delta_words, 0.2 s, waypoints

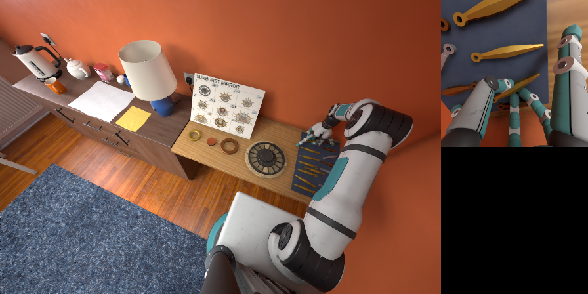R 570 809 514, 0 100 0, -2 0 100, 16, tips 0 -15 146, 107 -35 134, 9 13 146, -10 13 146, -107 -35 134. Base. Camera 830, 0 87 50, 100 0 0

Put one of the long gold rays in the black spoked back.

R left 1 up 5 close 15t500504499i500500499m499498499r502497500l500500499 B500500500
